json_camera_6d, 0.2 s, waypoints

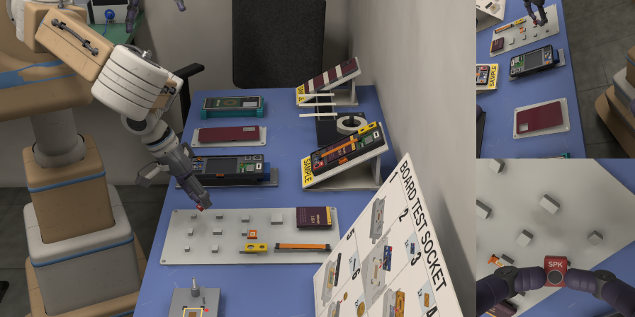R -72 95 1315, 46 77 44, -45 -23 86, 13, tips 0 -15 130, 0 14 131. L -204 -349 1581, 21 94 -28, -91 29 30, 126, tips 0 75 146, 0 -74 147. Base. Camera 800, -6 -86 -51
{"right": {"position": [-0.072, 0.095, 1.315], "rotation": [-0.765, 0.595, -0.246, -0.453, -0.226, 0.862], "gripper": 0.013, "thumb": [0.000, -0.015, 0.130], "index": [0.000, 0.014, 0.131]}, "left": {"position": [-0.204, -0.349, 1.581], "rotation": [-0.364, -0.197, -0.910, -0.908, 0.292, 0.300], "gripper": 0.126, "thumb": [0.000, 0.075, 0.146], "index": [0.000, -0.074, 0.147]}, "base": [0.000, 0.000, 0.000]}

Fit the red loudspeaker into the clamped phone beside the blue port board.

{"right": {"position": [-0.078, 0.066, 1.351], "rotation": [-0.178, 0.556, -0.812, -0.907, 0.228, 0.355], "gripper": 0.000, "thumb": [0.000, -0.010, 0.128], "index": [0.000, 0.007, 0.126]}, "left": {"position": [-0.205, -0.349, 1.581], "rotation": [-0.365, -0.197, -0.910, -0.908, 0.293, 0.301], "gripper": 0.126, "thumb": [0.000, 0.075, 0.146], "index": [0.000, -0.074, 0.147]}, "base": [0.000, -0.001, 0.001]}
